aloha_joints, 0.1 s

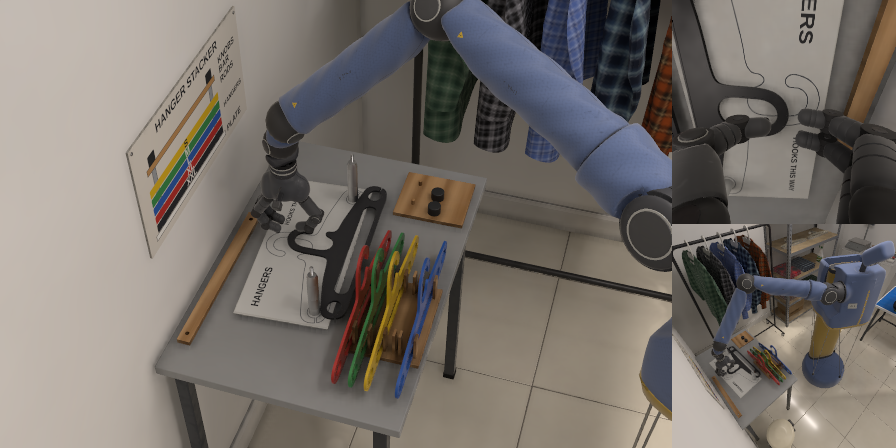R joints 14 108 -73 78 -35 27 135, 236 -1067 828, 0 0 -100, 56 -83 -1, 30, tips 0 -27 158, 15 25 160, -15 26 160. Torso joints 731. Base. Camera 1211 302 2504, -45 -55 -71, -75 66 -3
[0.242, 1.887, -1.268, 1.364, -0.608, 0.476, 2.349, 0.20, 0.000, -0.027, 0.158, 0.015, 0.025, 0.160, -0.015, 0.026, 0.160, 0.731, 0.000, 0.000, 0.000]

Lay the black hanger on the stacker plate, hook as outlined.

[0.242, 1.889, -1.267, 1.365, -0.610, 0.478, 2.349, 0.20, 0.000, -0.028, 0.158, 0.015, 0.026, 0.160, -0.015, 0.026, 0.160, 0.727, 0.000, 0.000, 0.000]
